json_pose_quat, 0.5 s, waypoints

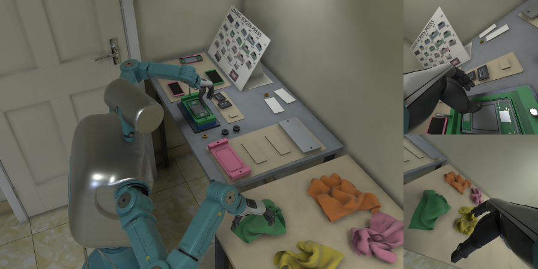R 474 -370 194, 0 0 -100, 100 0 0, 96, tips 15 -12 123, 21 106 124, 4 106 125. L 516 430 80, 0 -1 -100, -80 -61 0, 39, tips 15 -20 124, 21 -73 125, 4 -74 125. Base. Camera 163 -1114 1318, 15 72 -68, 97 -23 -2
{"right": {"position": [0.474, -0.370, 0.194], "rotation": [0.000, 0.707, 0.707, 0.000], "gripper": 0.096, "thumb": [0.015, -0.012, 0.123], "index": [0.021, 0.106, 0.124], "middle": [0.004, 0.106, 0.125]}, "left": {"position": [0.516, 0.430, 0.080], "rotation": [0.003, 0.896, -0.444, 0.003], "gripper": 0.039, "thumb": [0.015, -0.020, 0.124], "index": [0.021, -0.073, 0.125], "middle": [0.004, -0.074, 0.125]}, "base": [0.000, 0.000, 0.000]}

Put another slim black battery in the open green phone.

{"left": {"position": [0.566, 0.439, 0.071], "rotation": [0.000, 0.986, -0.167, 0.003], "gripper": 0.034, "thumb": [0.015, -0.022, 0.124], "index": [0.021, -0.071, 0.125], "middle": [0.004, -0.071, 0.125]}}
